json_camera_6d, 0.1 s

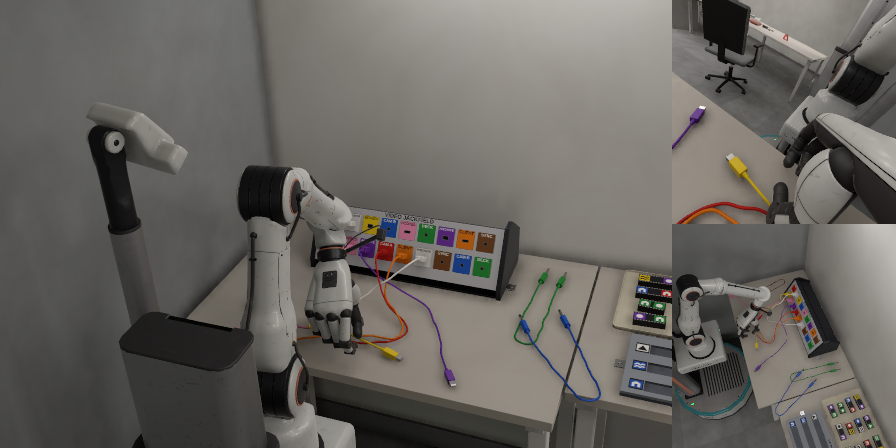R 44 268 1838, 27 87 40, -21 46 -86, 14, tips 25 41 155, 24 91 156, 9 61 105, -14 57 93, -30 55 85. Base. Camera 1178, -7 -87 -50
{"arm": {"position": [0.044, 0.268, 1.838], "rotation": [0.941, -0.144, -0.308, -0.211, 0.462, -0.861], "gripper": 0.014, "thumb": [0.025, 0.041, 0.155], "index": [0.024, 0.091, 0.156], "middle": [0.009, 0.061, 0.105], "ring": [-0.014, 0.057, 0.093], "little": [-0.030, 0.055, 0.085]}, "base": [0.000, 0.000, 0.000]}

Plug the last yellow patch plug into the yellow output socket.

{"arm": {"position": [0.042, 0.253, 1.830], "rotation": [0.940, -0.146, -0.310, -0.213, 0.460, -0.862], "gripper": 0.013, "thumb": [0.024, 0.042, 0.155], "index": [0.024, 0.091, 0.156], "middle": [0.009, 0.062, 0.105], "ring": [-0.014, 0.057, 0.093], "little": [-0.030, 0.055, 0.085]}, "base": [0.000, 0.000, 0.000]}
